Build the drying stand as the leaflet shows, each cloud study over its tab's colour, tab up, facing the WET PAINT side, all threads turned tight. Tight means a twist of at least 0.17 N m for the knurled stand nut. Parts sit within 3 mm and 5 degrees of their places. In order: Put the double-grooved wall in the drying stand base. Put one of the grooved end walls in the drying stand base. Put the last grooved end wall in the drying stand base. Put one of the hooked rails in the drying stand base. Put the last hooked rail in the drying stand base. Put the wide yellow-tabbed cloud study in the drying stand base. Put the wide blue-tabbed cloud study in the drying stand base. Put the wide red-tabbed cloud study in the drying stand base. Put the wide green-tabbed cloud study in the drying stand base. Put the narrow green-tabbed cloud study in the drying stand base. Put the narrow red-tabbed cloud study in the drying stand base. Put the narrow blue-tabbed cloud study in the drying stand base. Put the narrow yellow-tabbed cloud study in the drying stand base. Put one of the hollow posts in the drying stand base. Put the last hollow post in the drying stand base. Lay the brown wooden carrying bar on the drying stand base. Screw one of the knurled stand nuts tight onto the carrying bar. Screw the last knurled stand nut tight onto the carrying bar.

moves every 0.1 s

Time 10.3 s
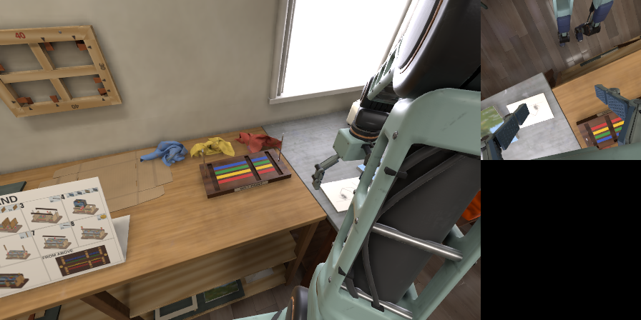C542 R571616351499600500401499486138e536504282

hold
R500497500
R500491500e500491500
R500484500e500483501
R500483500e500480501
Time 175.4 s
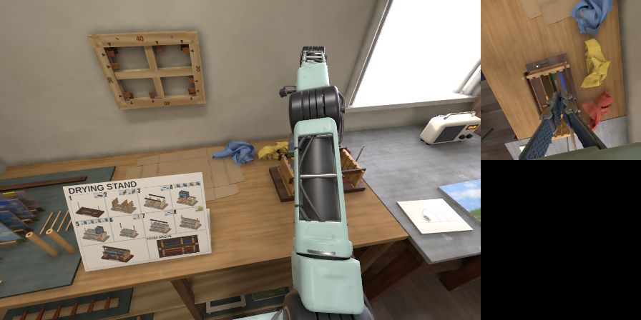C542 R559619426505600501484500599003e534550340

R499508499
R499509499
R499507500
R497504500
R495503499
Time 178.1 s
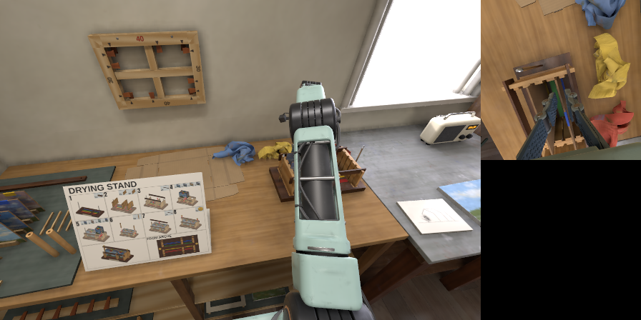C542 R560646426500600500484500599020e536557343

R500472500
R492459497
R477459493
R462469489
R453484486499500500500
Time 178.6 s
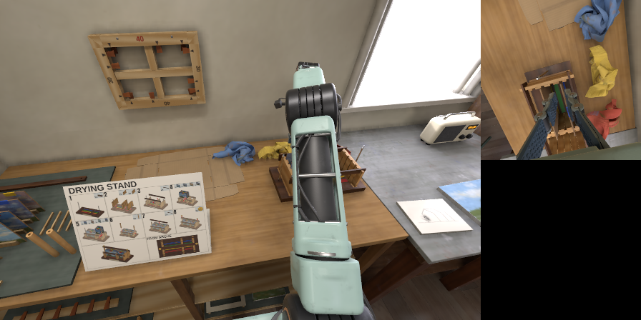C542 R551629423500600501484499599020e531547338

R448496485
R445504485
R446509485499500500500
R447511485
R448513485499500500500
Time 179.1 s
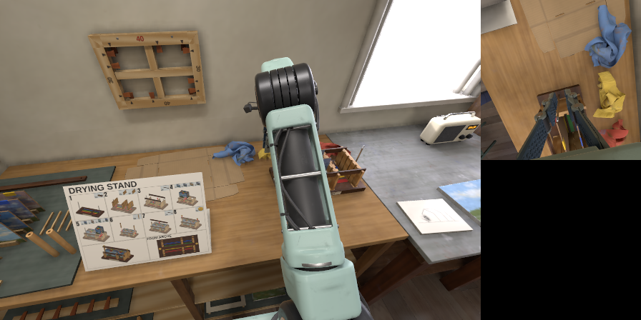C542 R522631415500600499484501599020e515537331

R447513485
R447513485499500500500
R446513485
R451513486
R457511487499499501500
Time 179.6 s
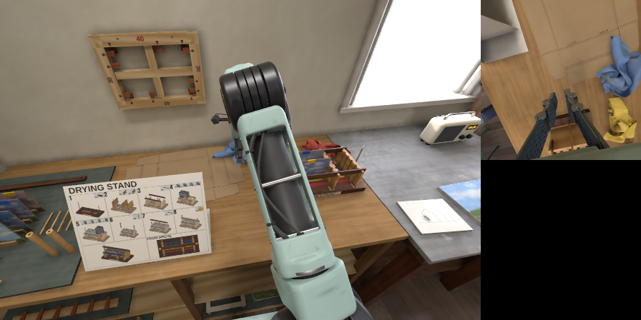C542 R496637408501600498484502599020e502536327

R469508491
R486504496
hold
hold
hold
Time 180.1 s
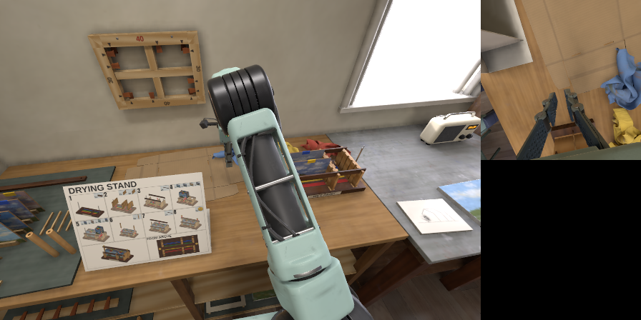C542 R486640405500600497484503599020e498537326

hold
B500502500
B500504500
R499500500 B500506500
B500508500
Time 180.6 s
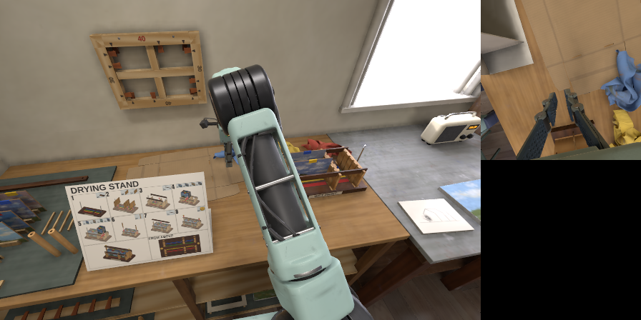C542 R486640405500600497484502599020e499537326

B500510500
B500513500
B500515500
B500516500
B500518500
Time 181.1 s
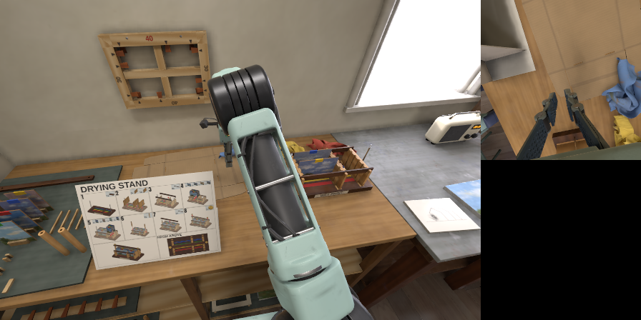C542 R486640405500600497484503599020e499537326

B500520500
B500522500
B500523500
B500525500
B500527500
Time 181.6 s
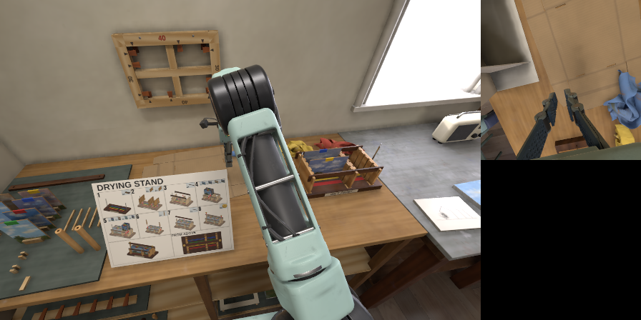C542 R486640405500600497484503599020e500537326

B500529500
B500530500
B500531500
B500533500
B500534500
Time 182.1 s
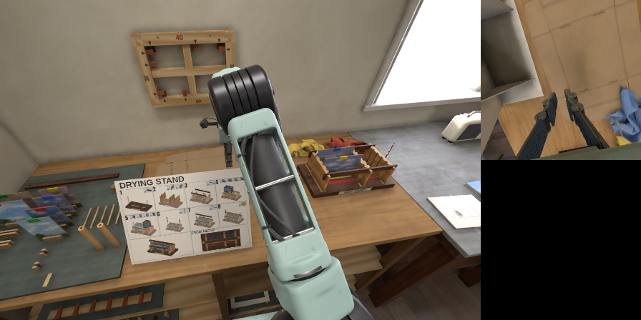C542 R486640405500600497484503599020e500537326

B499535501
B499536501
B500537500
B500538500
B500539500
